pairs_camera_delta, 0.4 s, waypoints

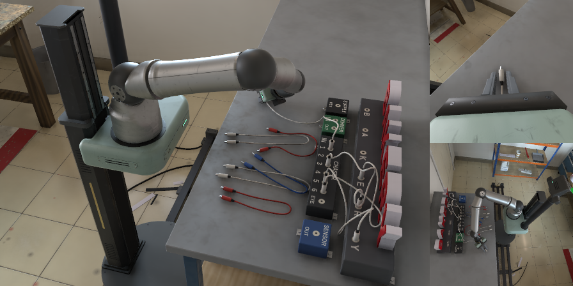R 175 -158 1604, -28 13 95, 90 -30 30, 21. Base. Camera 1764, -4 -76 -65

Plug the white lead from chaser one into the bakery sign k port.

position x=+0 y=+1 z=+1 rotation rx=-0.4 ry=+0.0 rz=+0.0 grip=-21 | base forward=+0 left=+1 turn_left=+0.0
